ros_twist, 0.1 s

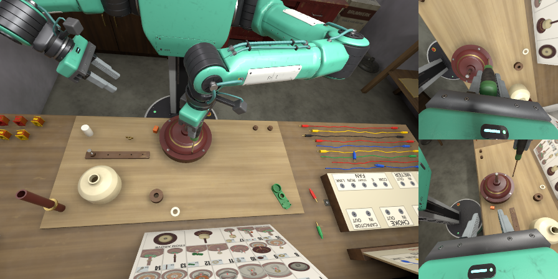R 413 -216 260, 0 67 -74, 100 1 1, 44. L 556 21 239, 1 -1 -100, 85 -52 1, 29. Base. Camera 848 -26 694, -49 16 -86, 6 99 15

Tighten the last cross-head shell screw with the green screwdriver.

right_twist: {linear: {x: 0.000, y: 0.000, z: 0.000}, angular: {x: 0.00, y: 0.00, z: 0.00}}
right_gripper: {position: 0.044}
left_twist: {linear: {x: 0.016, y: -0.092, z: 0.008}, angular: {x: -0.02, y: 0.04, z: 2.22}}
left_gripper: {position: 0.000}
cmd_vel: {linear: {x: 0.000, y: 0.000}, angular: {z: 0.00}}
